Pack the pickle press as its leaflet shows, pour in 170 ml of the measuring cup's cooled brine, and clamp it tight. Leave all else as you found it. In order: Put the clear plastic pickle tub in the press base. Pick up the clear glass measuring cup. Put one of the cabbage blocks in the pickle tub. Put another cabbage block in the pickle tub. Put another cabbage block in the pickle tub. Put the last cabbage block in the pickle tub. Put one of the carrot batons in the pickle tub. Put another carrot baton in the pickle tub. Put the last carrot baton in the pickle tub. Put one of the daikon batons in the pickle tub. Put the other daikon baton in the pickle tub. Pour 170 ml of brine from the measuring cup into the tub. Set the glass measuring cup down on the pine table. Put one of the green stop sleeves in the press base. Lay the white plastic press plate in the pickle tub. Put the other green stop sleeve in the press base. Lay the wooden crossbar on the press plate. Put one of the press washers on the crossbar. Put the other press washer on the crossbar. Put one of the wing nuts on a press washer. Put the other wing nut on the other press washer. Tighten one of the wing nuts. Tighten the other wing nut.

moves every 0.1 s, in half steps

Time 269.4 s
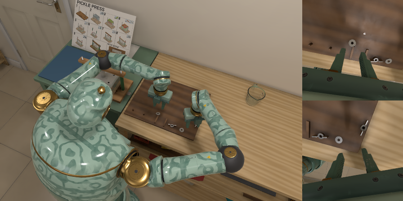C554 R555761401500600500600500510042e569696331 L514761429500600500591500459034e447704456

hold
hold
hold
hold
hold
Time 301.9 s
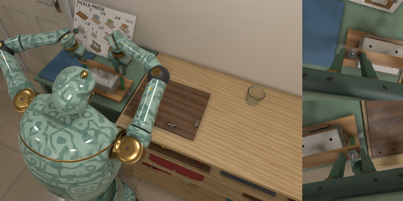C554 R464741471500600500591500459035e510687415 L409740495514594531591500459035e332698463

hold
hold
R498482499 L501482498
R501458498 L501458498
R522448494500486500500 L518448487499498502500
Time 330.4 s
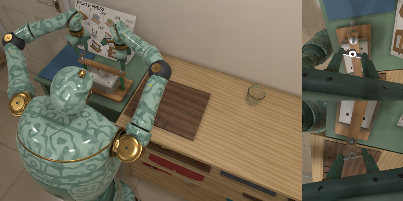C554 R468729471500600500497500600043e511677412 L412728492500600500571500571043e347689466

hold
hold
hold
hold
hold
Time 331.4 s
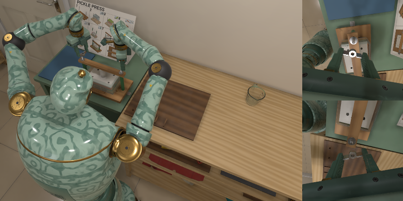C554 R468729471500600500497500600043e511677412 L412728492500600500571500571043e347689466

hold
hold
hold
hold
hold
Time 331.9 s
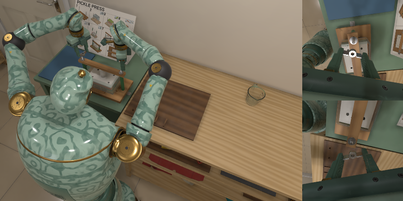C554 R468729471500600500497500600043e511677412 L412728492500600500571500571043e347689466

hold
hold
hold
hold
hold
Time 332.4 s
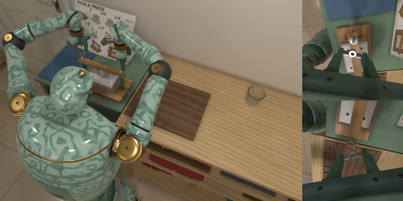C554 R468729471500600500497500600043e511677412 L412728492500600500571500571043e347689466

hold
hold
hold
hold
hold
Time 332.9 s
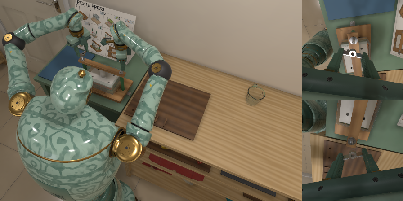C554 R468729471500600500497500600043e511677412 L412728492500600500571500571043e347689466

hold
hold
hold
hold
hold
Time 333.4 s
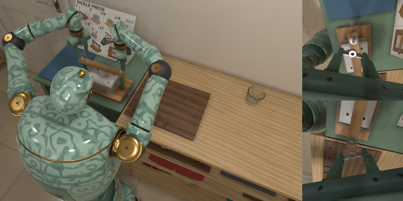C554 R468729471500600500497500600043e511677412 L412728492500600500571500571043e347689466

hold
R485512499 L489512508
R473524499 L480524516
R478526499 L482526516
R491520500 L493522505
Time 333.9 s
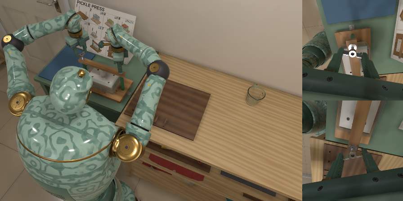C554 R464733471500600500497500600043e509679414 L409733495500600500570500571043e345691466

R501520498 L501520498
R501518498 L502516496
R501510498 L502510496
L502504496
hold
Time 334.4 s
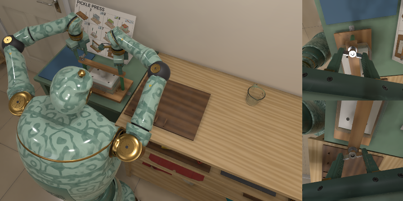C554 R464736471500600500497500600043e510681415 L409736495500600500570500571043e344693466

hold
hold
hold
hold
hold
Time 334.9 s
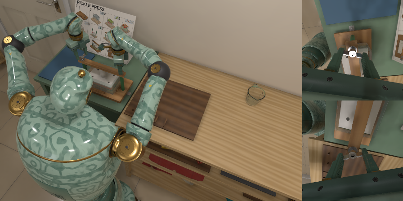C554 R464736471500600500497500600043e510681415 L409736495500600500570500571043e344693466

R501504498 L502502496
R501506498 L502506496
R501508498 L504508497
R501506498 L504508497
R501506498 L504510497
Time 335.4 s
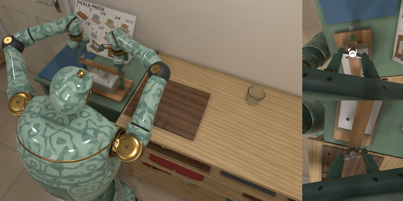C554 R464738471500600500497500600043e510682415 L409736495500600501570500571043e344693466

R501510498500508500500 L504514497500508500500
R501510498500544500500 L504514497498544499500
R501510498500582500500 L504514497498582499500
R501510498498602499500 L504512497497604501500
R501510498498600499500 L502512496497602501500
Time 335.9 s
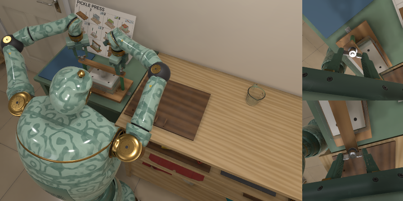C554 R464738471500600501545499589043e510683415 L409737495500600501596500528043e344692466

R501510498500564500500 L502512496498564499500
hold
hold
L504512497497502501500
hold
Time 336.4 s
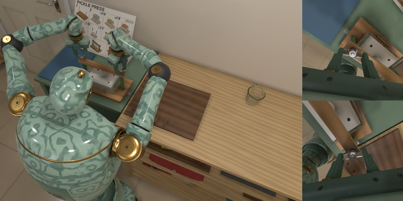C554 R464738471500600501568499573043e511683415 L409737495500600501600500501043e344691466

hold
hold
hold
hold
hold
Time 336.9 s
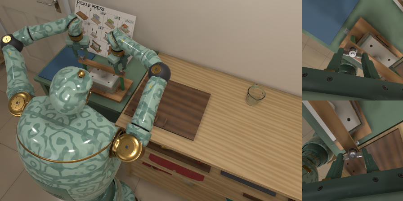C554 R464738471500600501568499573043e511683415 L409737495500600501600500500043e344691466

R501510498498500499511 L502512496498500499511
hold
R501508498
hold
hold
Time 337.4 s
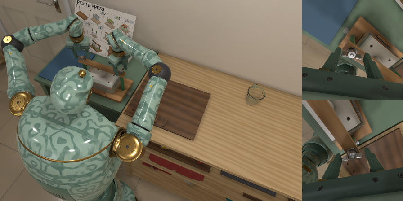C554 R464739470500600500568500573054e511683415 L410738494500600500600500500054e344692466

R505492491 L497492489
R512484482 L495486479
R509482471 L487484474
R501486464 L476488473
R490494465 L467496482
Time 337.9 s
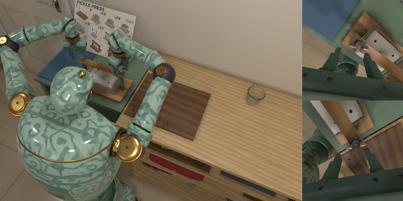C554 R466736465500600500568499573054e515681412 L407736490501600500600499500054e340691464

R481498467 L462500491
R473500474 L463500501
R468500483 L467498510
R463500496 L474498522
R463500510 L482500533
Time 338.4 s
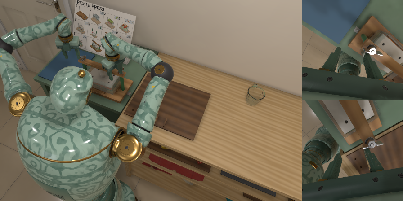C554 R458736460501600500568499573054e513680413 L398735491501600500600499500054e333692461

R468500521 L494502540
R474500531 L505502541
R487502536 L516500534
R502502535 L526500523
R518500526 L533500506502500501500
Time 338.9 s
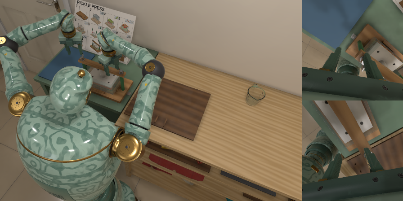C554 R454736468501600499568500573053e505681417 L401736500500600500600500500053e339692463

R529500518502500501500 L534500491
R536500506 L530500478
R541500492 L523500467
R536500476 L509500459
R528498465 L495498454
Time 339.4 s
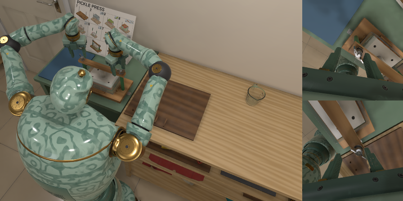C554 R463736467500600500568500573054e511681414 L406736493500600501600500501054e341691464

R513498459 L483498461
R498498462 L473498474
R483500473 L468500492
R472500480 L467500507
R464500492 L471500520
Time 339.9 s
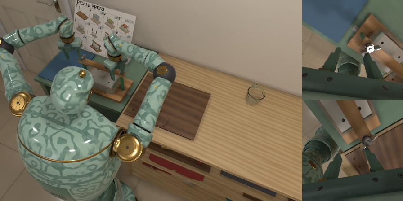C554 R460736460500600500568500573054e515680412 L399736490500600500600500500054e334693461

R459498508 L478500531
R463500523 L490500540
R471500532 L502502542
R487500536 L517502536
R503500536 L528500524
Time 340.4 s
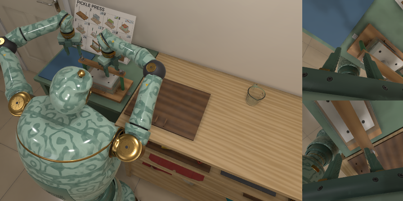C554 R453736467500600500568500573054e506681416 L399736500500600500600500500054e337692463

R518500526 L533498506
R529500518 L534498491
R536500506 L529500477
R539500491 L521500466
R536500476 L507500458
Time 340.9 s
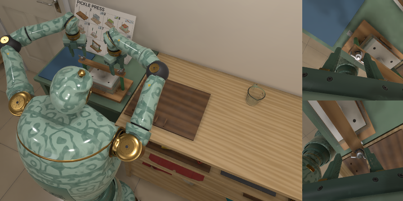C554 R461737469500600500568500573054e509682415 L406736496500600501600500500054e341692465

R528500465 L495498454
R513498459 L483498461
R499498461 L472498476
R484498471 L467500494
R472500480 L467500507
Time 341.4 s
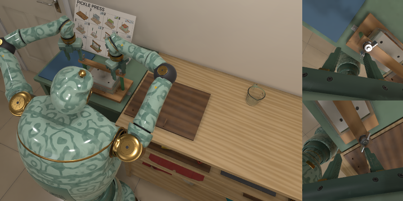C554 R462737460500600501568499573054e516680412 L401736489500600501600500500054e335693462

R463500493 L471500520
R458500507 L477500533
R463500523 L491500541
R473500533 L505500541
R487500536 L518500535
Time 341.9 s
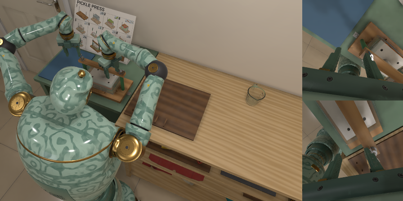C554 R453737465500600500568500573054e507681416 L398736498500600500600500500054e335693462

R503500536 L526500523
R517500527 L533500506
R529500518 L533498493
R537500504 L528500479
R541500491 L521500466e503494499
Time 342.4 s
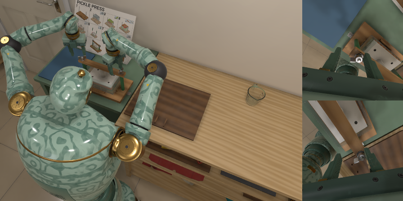C554 R459737469500600500568500573053e507682416 L405737497500600500600500500053e341692465

R536498476 L509498457
R528498465 L495498454
R515498460 L482498463
R498498462 L473498474
R481500472 L468500492
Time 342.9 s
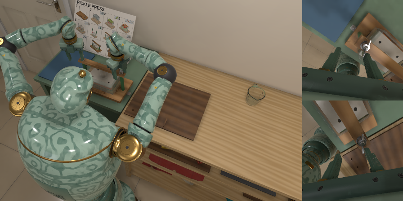C554 R464737462500600501568499573054e516681412 L403737489500600501600500500054e336692462

R470500479 L468500505
R463500493 L471500520
R459498508 L477500533
R465500522 L491500541
R474500531 L505500541
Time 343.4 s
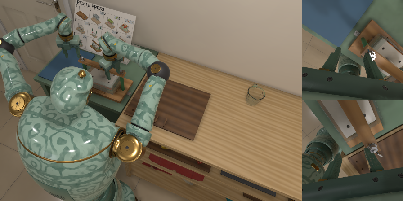C554 R454737463500600500568500573054e509681415 L397737496500600500600500500054e334693461

R487500536 L518500535
R502500535 L528500524
R517500527 L533500506
R529500518 L532500492
R536500506 L528500479
